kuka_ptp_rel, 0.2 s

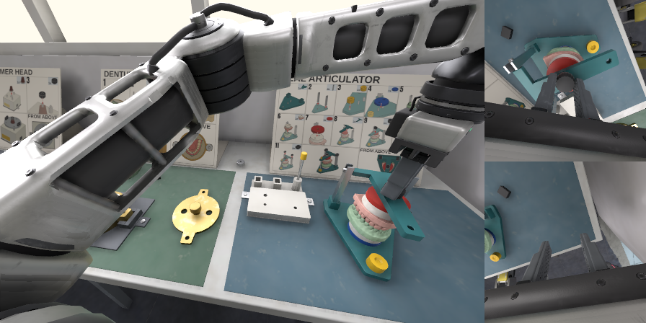R joints 121 60 -98 90 106 -109 24, 434 -348 163, 0 0 -100, 12 -99 0, 44. L joints 113 -8 -88 66 112 -97 -46, 404 -112 141, 0 0 -100, -85 53 0, 26. Torso joints 236. Base. Camera 120 36 327, 75 33 -57, 40 -91 0

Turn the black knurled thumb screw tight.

L: PTP_REL {A1 -1.33, A2 0.00, A3 1.82, A4 0.06, A5 -1.90, A6 -1.18, A7 -24.39}
L: GRIP(18.5)
